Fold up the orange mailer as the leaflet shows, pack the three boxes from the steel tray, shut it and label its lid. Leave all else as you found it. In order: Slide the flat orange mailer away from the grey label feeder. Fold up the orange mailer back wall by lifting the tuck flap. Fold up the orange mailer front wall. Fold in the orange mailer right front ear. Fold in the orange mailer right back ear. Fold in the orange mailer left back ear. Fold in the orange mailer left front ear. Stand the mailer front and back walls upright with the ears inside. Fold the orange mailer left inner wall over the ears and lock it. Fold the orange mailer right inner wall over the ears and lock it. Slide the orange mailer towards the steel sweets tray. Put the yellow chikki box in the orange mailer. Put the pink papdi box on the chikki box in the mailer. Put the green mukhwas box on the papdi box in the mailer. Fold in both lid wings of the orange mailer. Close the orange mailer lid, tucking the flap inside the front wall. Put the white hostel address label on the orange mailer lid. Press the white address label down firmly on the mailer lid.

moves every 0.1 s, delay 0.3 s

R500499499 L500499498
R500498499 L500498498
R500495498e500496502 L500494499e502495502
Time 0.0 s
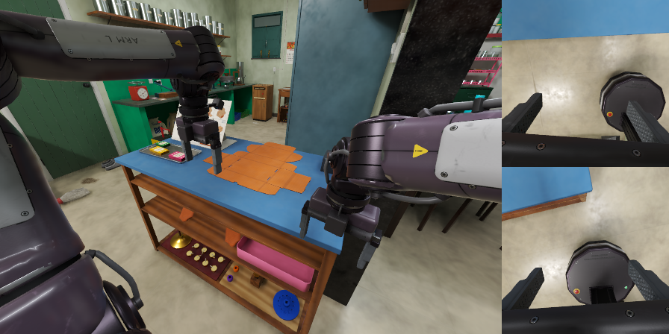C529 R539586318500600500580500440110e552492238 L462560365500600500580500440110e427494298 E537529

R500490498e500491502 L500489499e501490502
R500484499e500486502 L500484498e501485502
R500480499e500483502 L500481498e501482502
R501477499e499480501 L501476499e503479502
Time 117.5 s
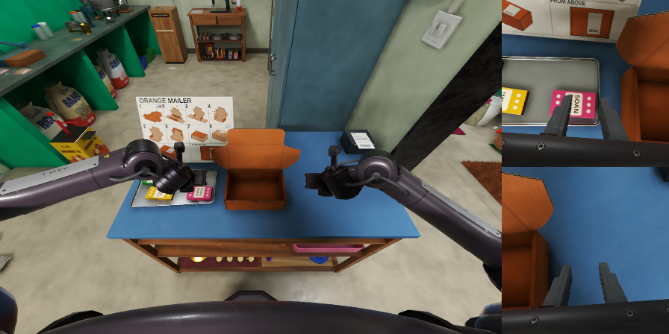C550 R553633350503580560600498498035e614585266 L448633353500581559600500500035e379563280 E500550

hold
hold
hold
Le502494503
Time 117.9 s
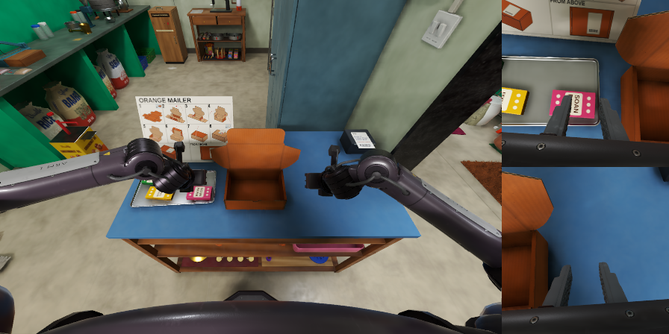C550 R553633350503580560600498498035e614585266 L448633352500581558600500500035e380558281 E500550

Le503488505
Le504485506
Le504485506
Le505482507
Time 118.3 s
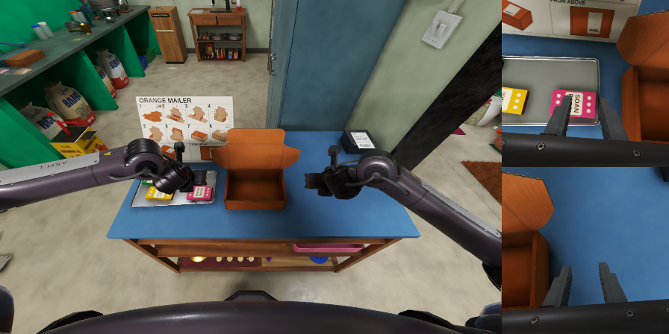C550 R553633350503580560600498498035e614585266 L448633353500581558600500500035e380557282 E500550

hold
hold
hold
hold
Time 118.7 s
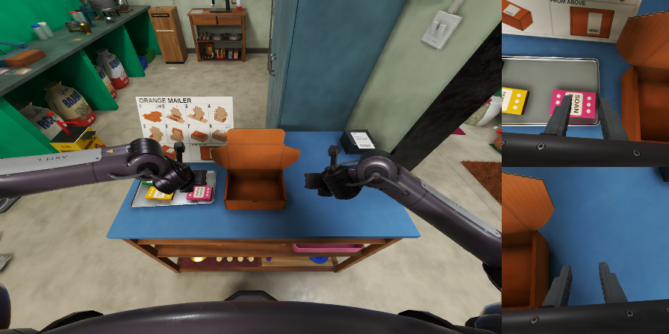C550 R553633350503580560600498498035e614585266 L448633353500581559600500500035e381550284 E500550

Le503495502
Le505487506
Le507483508
Le508481507
Le509482508
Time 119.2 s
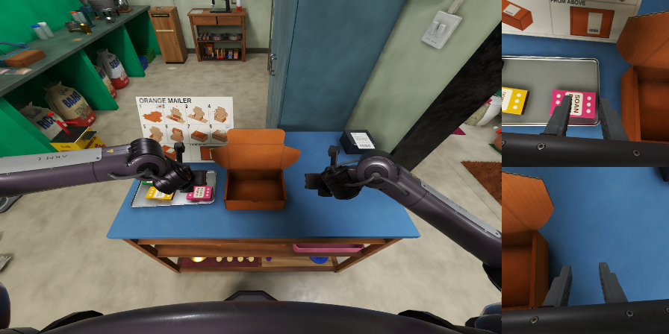C550 R553633350503580560600498498035e614585266 L447633352500581558600500500035e382549285 E500550

hold
hold
hold
hold
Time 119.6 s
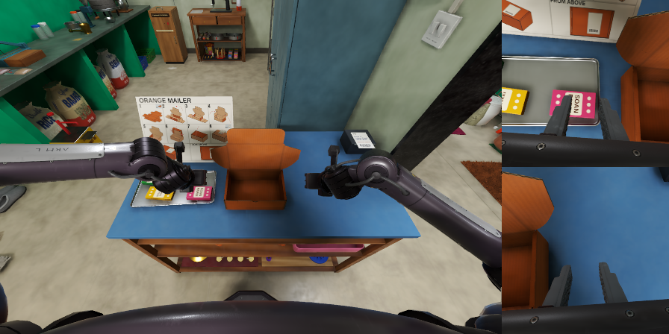C550 R553633350502580560600498498035e614585266 L448633352500581558600500500035e384541287 E500550

L492502500499507501500
L485504501498515503500e481510479
L482504501498518503500e479514475
L482504501498518503500e482514475
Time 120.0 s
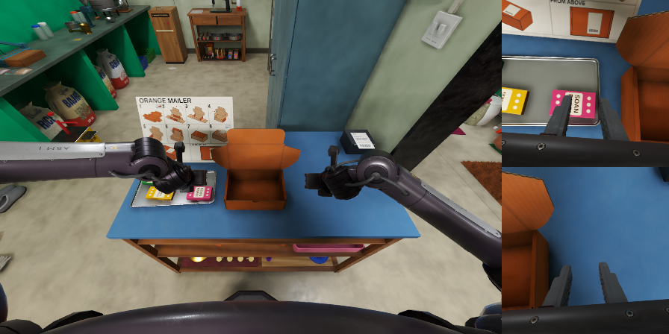C550 R553633350503580560600498498035e614585266 L447633352501581558600500498035e385540287 E500550

L482504501497518503500e487508480
L483505501497518503536e492503487
L483505501497518503500e495500491
L483505501497518503500e496503493
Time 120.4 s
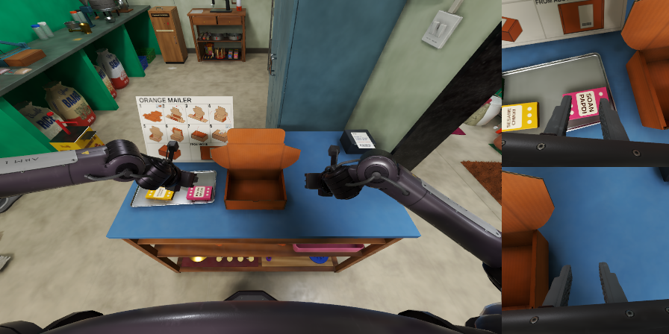C550 R553633350503580560600498498035e614585266 L440635354512584553596504472035e377545277 E500550

L483504501498518503500e497506495
L482505500498517503500
L482505500497517503500
L483504501497518504500
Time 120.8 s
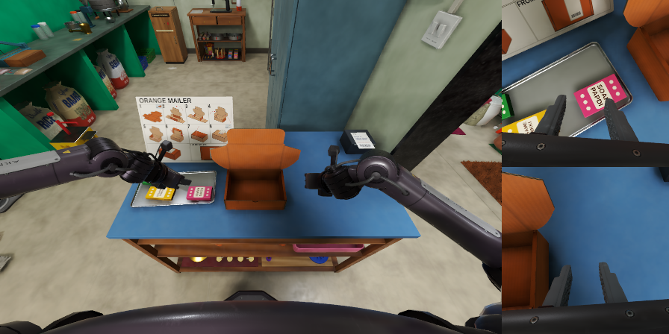C550 R553633350502580560600498498035e614585266 L432638354522587545584506447056e373546271 E500550

L483504501497518504500
L482505500497517503500
L482505500497517503500
L482505500498518504500
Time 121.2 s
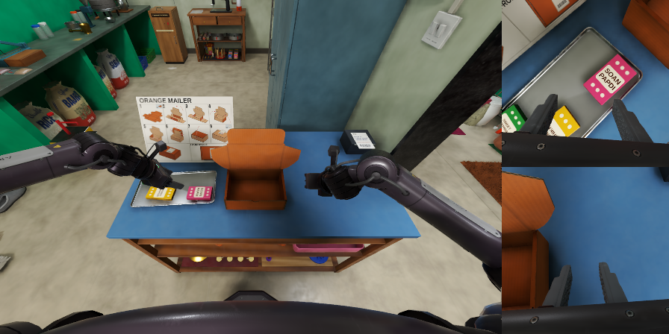C550 R553633350503580560600498498035e614585266 L424640355528590534567507426071e373546270 E500550

L482504500498518504500e507501513
L482504500497518503500
L482505500497517503500
L482504500497517504500e511503518
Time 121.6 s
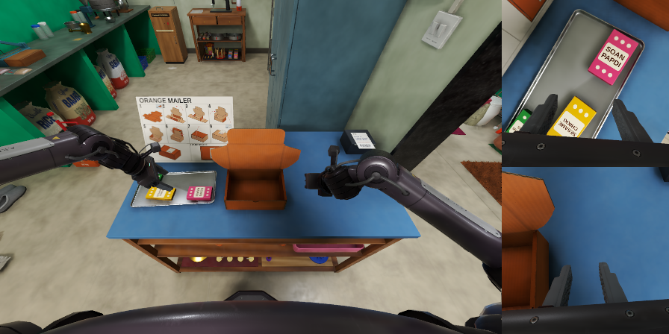C550 R553633350503580560600498498035e614585266 L416643355531592522544507410071e375546273 E500550

L481504500497518504500
L481505500497518503500
L481504500498517503500e516503520
L482503500498516503500e516508519
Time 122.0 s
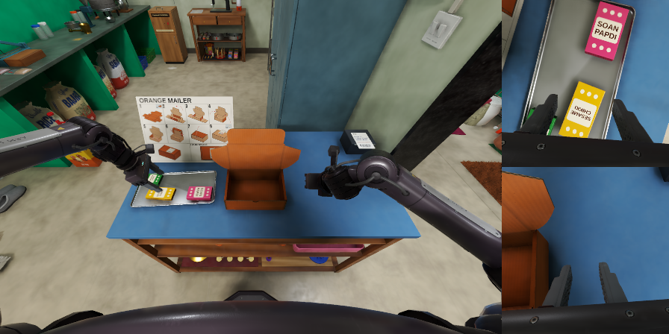C550 R553633350503580560600498498035e614585266 L408645356531595510518504402071e378546279 E500550

L490502499498510502500e513505515
L498500499
hold
L500499498
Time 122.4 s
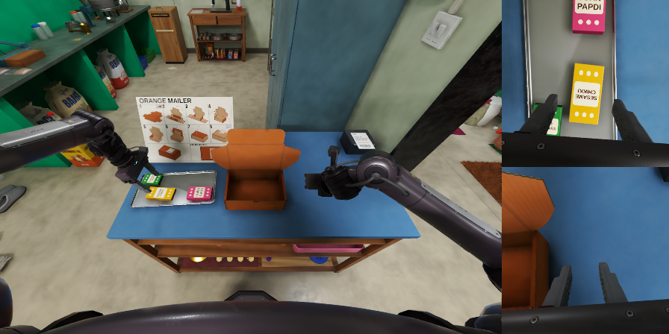C550 R553633350503580560600498498035e614585265 L400647356529596499494500400071e384548287 E500550

hold
hold
L501514498
L501528497501500501500
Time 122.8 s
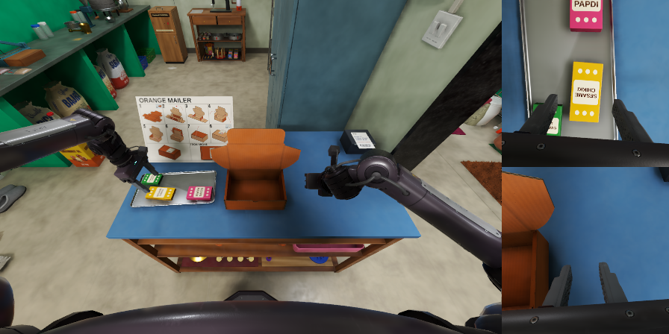C550 R553633350503580560600498498035e614585266 L400647356528596498493500400071e385547288 E500550

L500530497
L499525498500499501500
L500522498500499500500
L501519499501500500497
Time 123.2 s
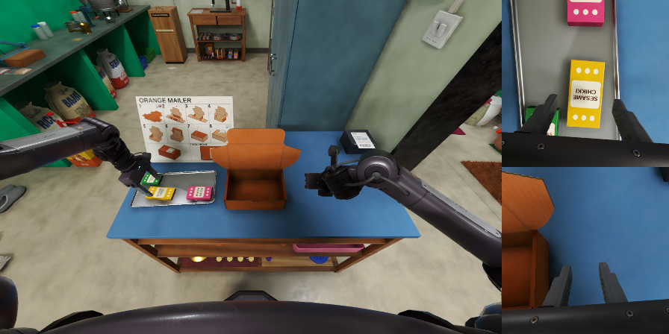C550 R553633350503580560600498498035e614585266 L400655356527596498493500400071e386551289 E500550

L500512499
L500505499
L501501499500500500497
hold
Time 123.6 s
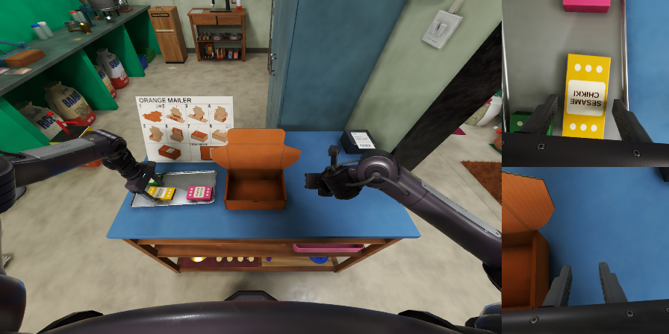C550 R553633350503580560600498498035e614585266 L399664355527596498493500400071e388556291 E500550

L500499499500500500497
L500499499
L501499498500500500497
L501499498
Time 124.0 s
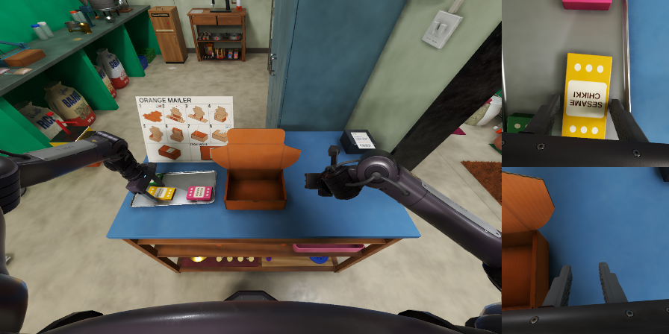C550 R553633350503580560600498498035e614585266 L399665356527596498493500400062e388557291 E500550

L500499499500500500497
hold
L501499499500500500497
hold
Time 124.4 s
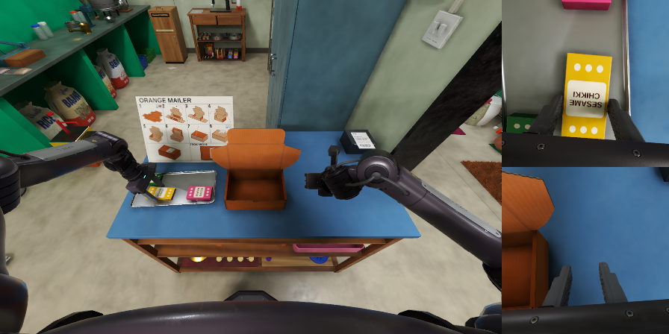C550 R553633350503580560600498498035e614585266 L399665356527596498493500400056e388558291 E500550

L501499498500500500497
L501486498
L500464499
L502452500501498500500
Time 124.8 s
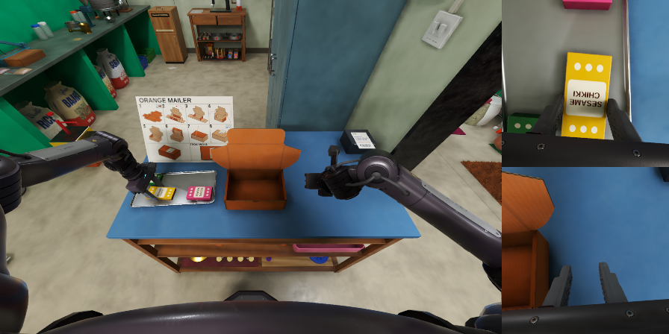C550 R553633350503580560600498498035e614585266 L399665356528596498493500400055e389558291 E500550

L507455498500496500500
L515467497500492500500
L523481499500487500500e494493493
L528492499500483500500e496499494
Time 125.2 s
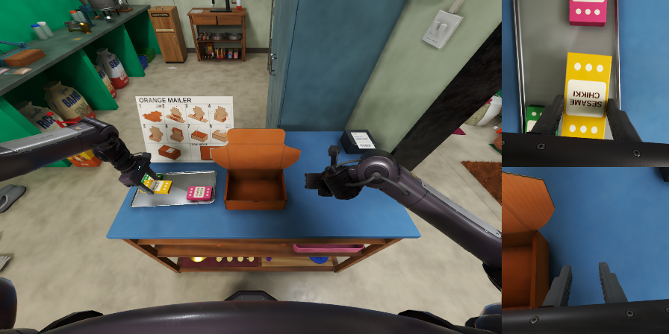C550 R553633350503580560600498498035e614585265 L400651356527596499495501400054e385551288 E500550

L531496499500482500500e497503496
L532497498500481500500e498503498
L532497498500481499500
L532498498500481499500
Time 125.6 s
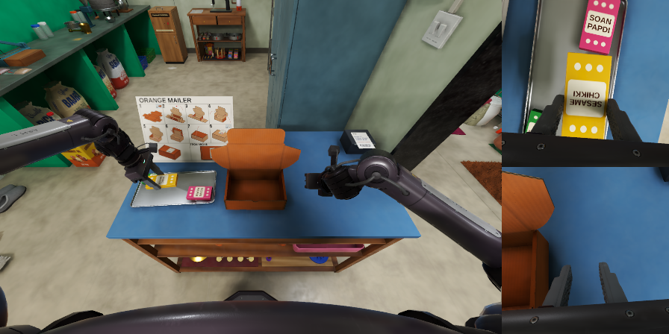C550 R553633350503580560600498498035e614585266 L410644356527596505516501401054e381547283 E500550

L532499498500481500500
L532498499500481500500
L531498499500481499500
L531497499500481499500
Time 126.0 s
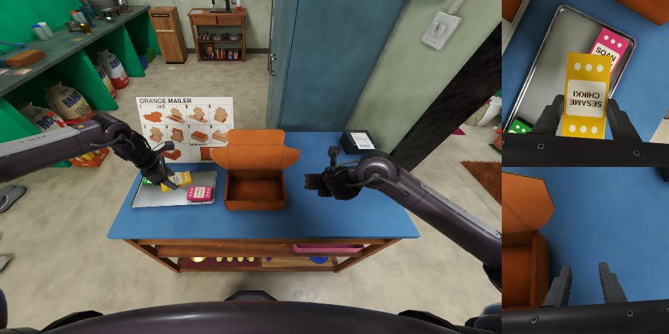C550 R553633350503580560600498498035e614585265 L424644355524596512544500410054e380550282 E500550

L531497498500481500500
L531498498500481500500e514502517
L531498498500481500500e515499517
L531497498500481500500
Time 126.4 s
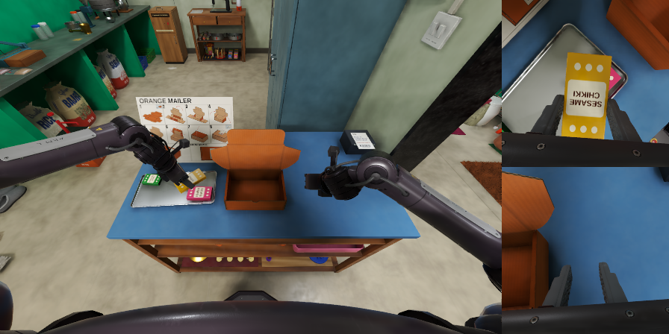C550 R553633350503580560600498498035e614585265 L438643355520596519568500427054e382552285 E500550

L531497498500481500500
L531498498500481499500
L530498497500481499500
L530498497500481500500
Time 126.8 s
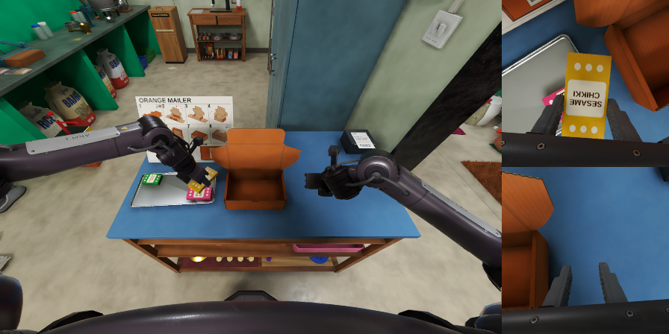C550 R553633350503580560600498498035e614585266 L451642355513596524586500449054e388552291 E500550

L530498498500481500500
L532498498500482500500
L534499498500484500500e536503519
L539500499500488500500e540503518
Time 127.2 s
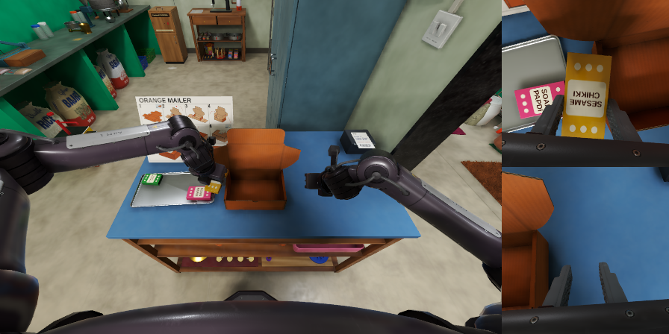C550 R553633350503580560600498498035e614585266 L465642355506596526597500476054e397554299 E500550

L544501501500493500500e546502517
L549503501500497500500
L552503502501499500500
L541501501
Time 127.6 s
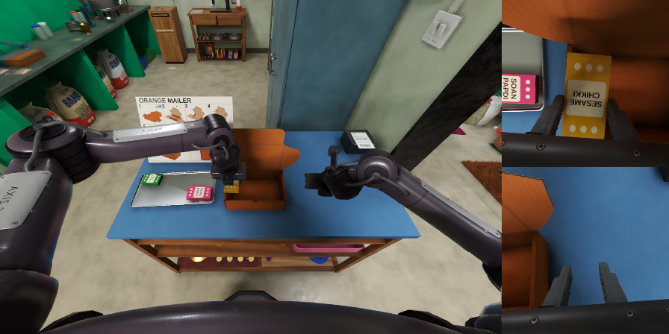C550 R553633350503580560600498498035e614585266 L481642355500596527600500497054e413556307 E500550

L518500500
L501499499
hold
hold
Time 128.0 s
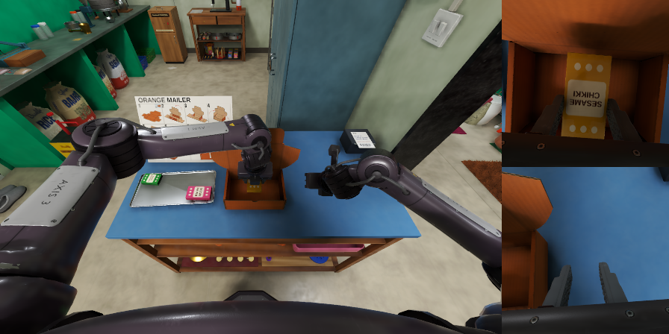C550 R552632350502580560600498498035e613585266 L500643356499596527600501499054e432557312 E500550

hold
L500512499
L499525498
L498532498500499500500
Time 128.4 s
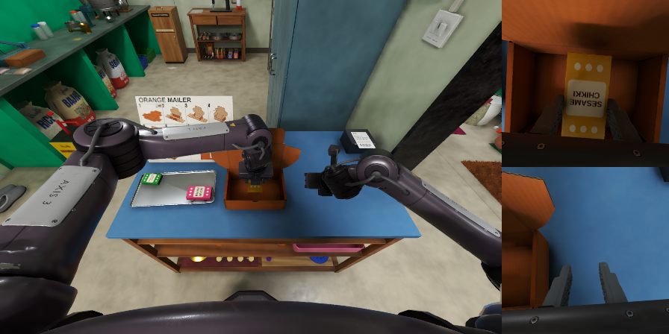C550 R553632350503580560600498498035e613585266 L500643356500596527600500499054e433557312 E500550

L498532499e507513498
L498530499e508512498
L499524499
L499518498
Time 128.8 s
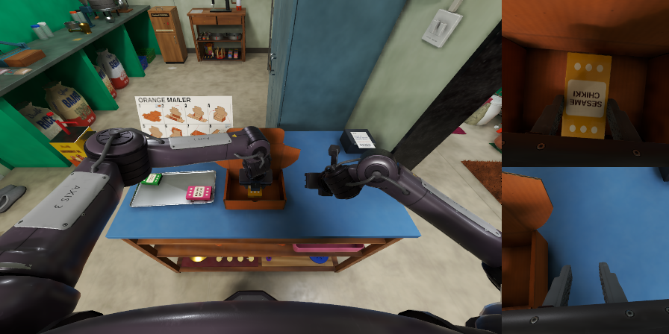C550 R553632350502580560600498498035e613585266 L500654356499596527600501500054e434562312 E500550

L500511499500500500519
L499505499
hold
hold
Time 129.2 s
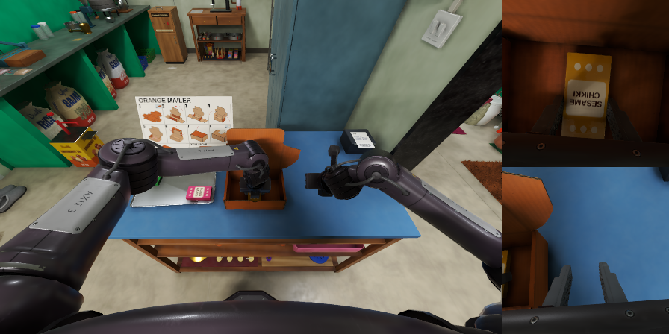C550 R553633350502580560600498498035e613585266 L500665356499596527600501500054e436568311 E500550

hold
hold
hold
hold
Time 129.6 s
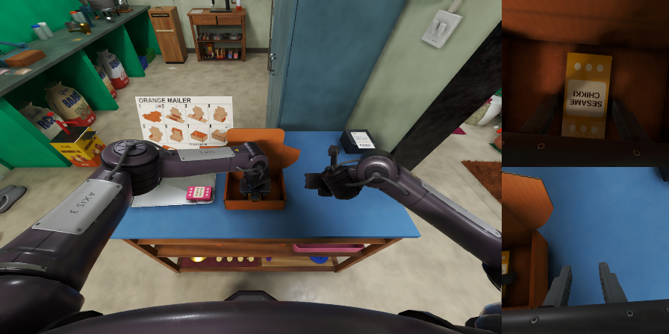C550 R553633350502580560600498498035e613585266 L500665356499596527600501500073e437568311 E500550

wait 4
L498477499
L498455499
L494450499e489474504
L487458499500500500537
L473471500
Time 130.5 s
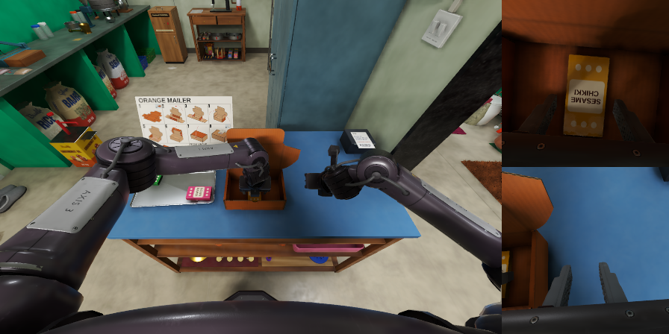C550 R553633350502580560600498498035e613585265 L499659356500596527600501500073e436567311 E500550

L460484501
L451492502
L448495502e459494488
L447498500e460494485
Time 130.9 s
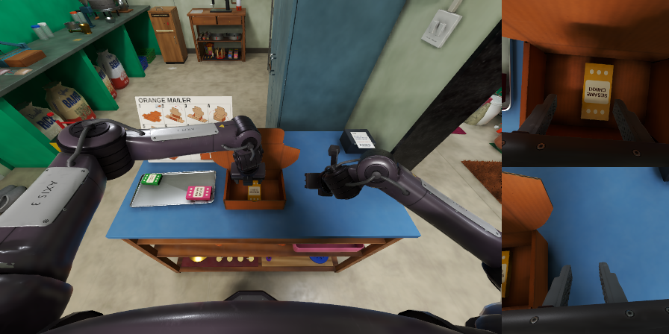C550 R552632350502580560600498498035e613585266 L491643356499596527600501500076e427557312 E500550

L448501500501500500500e461497482
L448503500
L448505499502500500500
L448507499502500500500
